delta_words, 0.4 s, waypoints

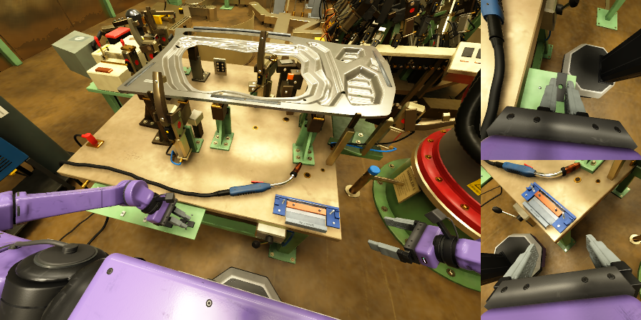R 424 571 157, -42 76 49, 75 0 66, 94. L -205 672 227, 59 79 -15, -24 0 -97, 20. Base. Head 14 53. Camera 706, 0 80 60, 100 0 0

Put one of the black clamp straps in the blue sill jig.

R right 0 L right 92 up 46 away 87 tipaway 0 close 20 B500500500
